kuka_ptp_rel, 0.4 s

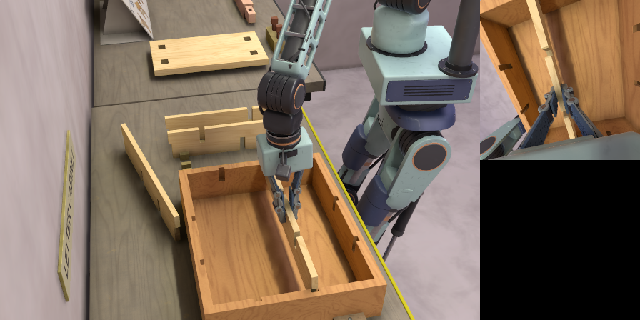R joints -46 49 11 86 -8 49 -40, 345 454 110, -7 -1 -100, 99 15 -7, 11. Torso joints 423. Base. Camera 462 1353 920, -2 -80 -60, -100 3 -1

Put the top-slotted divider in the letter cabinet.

PTP_REL {A1 -0.38, A2 0.69, A3 -0.33, A4 0.39, A5 -0.36, A6 -1.39, A7 0.42}
GRIP(1.4)
